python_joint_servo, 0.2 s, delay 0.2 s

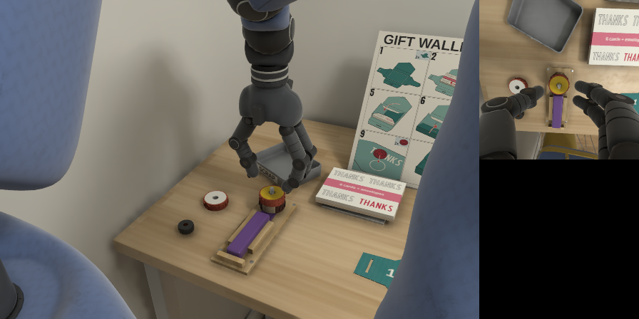R joints 141 -2 -118 110 -44 38 -76, 563 200 92, -1 0 -100, 20 -98 0, 54, tips 0 -39 176, 15 38 178, -15 38 178. Torso joints 457. Camera 33 -228 553, 61 58 -53, 66 -75 -6
arm.servo_j([2.464, -0.028, -2.056, 1.928, -0.767, 0.671, -1.332])
arm.gripper.move(0.054)
arm.move_thumb(0.000, -0.039, 0.176)
arm.move_index(0.015, 0.038, 0.178)
arm.move_middle(-0.015, 0.038, 0.178)
torso.move(0.457)

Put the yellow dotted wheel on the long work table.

arm.servo_j([2.426, -0.045, -2.067, 1.935, -0.761, 0.623, -1.322])
arm.move_middle(-0.015, 0.039, 0.178)
